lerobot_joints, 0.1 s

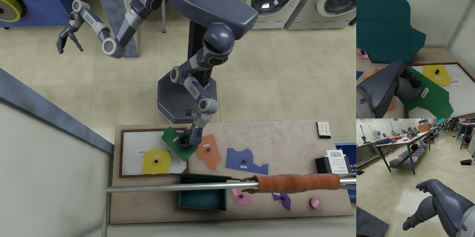R joints 6 62 85 89 -6 -99 -32, 499 -463 101, 44 55 -71, 78 -62 0, 96, tips 15 -12 123, 21 106 124, 4 106 125, -13 107 122, -28 104 102. L joints -49 29 104 125 12 -80 5, 432 349 85, 55 -37 -75, -56 -83 0, 5, tips 15 -30 124, 16 -56 126, 6 -44 64, -10 -43 57, -22 -41 52. Torso joints 472. Base. Camera 592 498 1133, -22 -22 -95, -71 70 0
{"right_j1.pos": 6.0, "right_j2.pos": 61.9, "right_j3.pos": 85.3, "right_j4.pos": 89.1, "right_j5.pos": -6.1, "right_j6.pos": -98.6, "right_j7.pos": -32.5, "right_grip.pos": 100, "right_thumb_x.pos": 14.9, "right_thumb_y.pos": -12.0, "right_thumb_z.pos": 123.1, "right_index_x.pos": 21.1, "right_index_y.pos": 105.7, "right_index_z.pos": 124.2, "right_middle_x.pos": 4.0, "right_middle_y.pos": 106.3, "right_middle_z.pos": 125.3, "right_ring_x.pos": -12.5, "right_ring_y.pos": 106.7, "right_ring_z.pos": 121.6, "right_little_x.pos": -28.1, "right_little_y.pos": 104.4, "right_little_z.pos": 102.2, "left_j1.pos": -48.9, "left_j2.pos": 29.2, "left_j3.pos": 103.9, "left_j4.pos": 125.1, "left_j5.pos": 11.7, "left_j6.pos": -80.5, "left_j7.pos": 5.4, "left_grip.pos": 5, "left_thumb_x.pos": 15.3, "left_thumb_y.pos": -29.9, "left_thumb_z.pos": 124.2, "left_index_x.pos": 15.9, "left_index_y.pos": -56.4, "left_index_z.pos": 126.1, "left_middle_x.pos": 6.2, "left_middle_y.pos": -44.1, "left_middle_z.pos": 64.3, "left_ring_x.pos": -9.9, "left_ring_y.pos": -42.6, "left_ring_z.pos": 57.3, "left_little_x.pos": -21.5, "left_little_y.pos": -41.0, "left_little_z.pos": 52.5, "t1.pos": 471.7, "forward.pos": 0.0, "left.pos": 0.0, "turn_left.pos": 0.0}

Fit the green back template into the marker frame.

{"right_j1.pos": 6.0, "right_j2.pos": 61.8, "right_j3.pos": 85.5, "right_j4.pos": 88.9, "right_j5.pos": -6.0, "right_j6.pos": -98.4, "right_j7.pos": -32.6, "right_grip.pos": 100, "right_thumb_x.pos": 14.9, "right_thumb_y.pos": -12.0, "right_thumb_z.pos": 123.1, "right_index_x.pos": 21.1, "right_index_y.pos": 105.6, "right_index_z.pos": 124.2, "right_middle_x.pos": 3.9, "right_middle_y.pos": 106.3, "right_middle_z.pos": 125.3, "right_ring_x.pos": -12.6, "right_ring_y.pos": 106.7, "right_ring_z.pos": 121.6, "right_little_x.pos": -28.2, "right_little_y.pos": 104.3, "right_little_z.pos": 102.2, "left_j1.pos": -39.2, "left_j2.pos": 29.0, "left_j3.pos": 88.7, "left_j4.pos": 117.3, "left_j5.pos": 12.4, "left_j6.pos": -82.4, "left_j7.pos": 4.2, "left_grip.pos": 0, "left_thumb_x.pos": 16.2, "left_thumb_y.pos": -37.1, "left_thumb_z.pos": 122.3, "left_index_x.pos": 17.2, "left_index_y.pos": -48.6, "left_index_z.pos": 123.7, "left_middle_x.pos": 6.1, "left_middle_y.pos": -44.0, "left_middle_z.pos": 64.0, "left_ring_x.pos": -10.0, "left_ring_y.pos": -42.7, "left_ring_z.pos": 57.0, "left_little_x.pos": -21.2, "left_little_y.pos": -41.0, "left_little_z.pos": 52.5, "t1.pos": 473.3, "forward.pos": 0.0, "left.pos": 0.0, "turn_left.pos": 0.0}
